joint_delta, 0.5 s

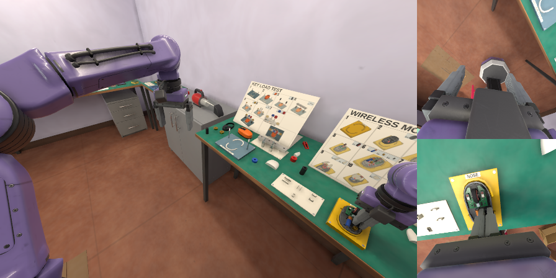R joints 87 84 101 112 -46 -121 -74, 435 -405 863, 0 0 -100, -60 -80 0, 6. L joints 152 24 36 75 3 -114 62, 529 229 1083, 0 0 -100, 0 -100 0, 94. Torso joints 604. Base. Camera 135 19 1335, 78 18 -59, 22 -97 0

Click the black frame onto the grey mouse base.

R500500500500500500500506 B500500500
